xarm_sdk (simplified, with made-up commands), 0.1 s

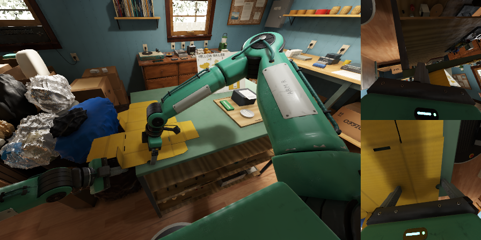R 480 -12 16, 2 25 -97, -100 3 -1, 110. L 449 112 -15, 28 -75 -60, 93 5 37, 0. Base. Head -20 41. Camera 132 -29 488, 71 -26 -66, -34 -94 0
right.set_servo_cartesian([480.2, -12.3, 16.0, -179.3, 14.6, -91.6])
right.set_gripper_position(847)
left.set_servo_cartesian([448.9, 112.0, -15.0, 148.6, 45.0, 69.6])
left.set_gripper_position(0)
base.move(0.0, 0.0, 0.0)
head.move(-20.0, 41.2)

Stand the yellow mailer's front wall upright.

right.set_servo_cartesian([477.7, -10.1, 7.7, -181.7, 14.9, -91.8])
right.set_gripper_position(850)
left.set_servo_cartesian([451.2, 108.2, 17.3, 148.4, 45.1, 69.4])
base.move(0.1, 0.1, 0.0)
